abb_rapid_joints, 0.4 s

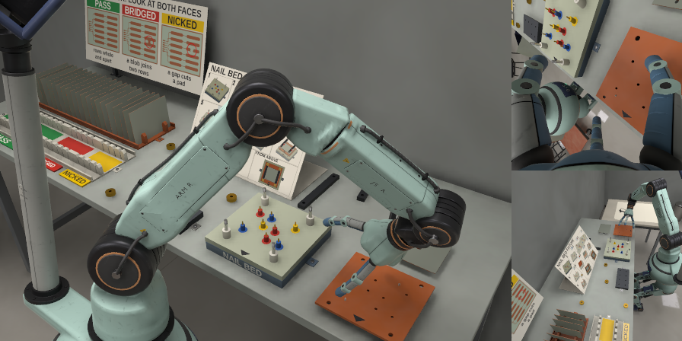R joints 59 30 93 32 87 26, 282 -294 122, 10 64 -76, -13 -75 -65, 142, tips 0 -83 146, 71 41 147, -71 41 147. Torso joints 179. Base. Camera -422 -606 853, 65 51 -56, 60 -80 -4
MoveAbsJ [58.9,30.3,93.4,32.3,86.9,25.7], vmax, fine, tool0;
g_MoveTo 142.1;
Set_thumb [0.0,-82.5,146.0];
Set_index [70.9,40.9,146.7];
Set_middle [-71.3,41.3,146.8];
Set_torso [179.2];
Set_base [0.0,0.0,0.0];

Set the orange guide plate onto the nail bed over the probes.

MoveAbsJ [68.6,38.6,90.3,43.1,92.7,27.9], vmax, fine, tool0;
Set_thumb [0.0,-83.1,146.1];
Set_index [70.6,40.8,146.6];
Set_middle [-71.1,41.4,146.7];
Set_base [-0.1,0.0,0.0];
